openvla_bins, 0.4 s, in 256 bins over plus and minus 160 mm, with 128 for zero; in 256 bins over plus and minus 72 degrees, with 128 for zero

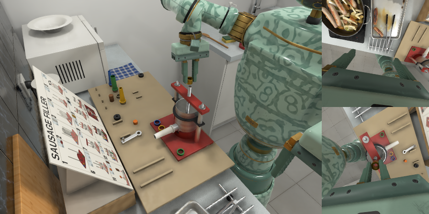R 98 -97 711, 6 86 51, -96 18 -19, 21. L 228 142 314, 1 74 67, -48 -58 65, 110. Base. Camera 730, -1 -74 -67

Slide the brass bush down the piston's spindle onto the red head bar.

129 135 126 127 129 127 0 128 128 128 128 128 128 255 128 128 128
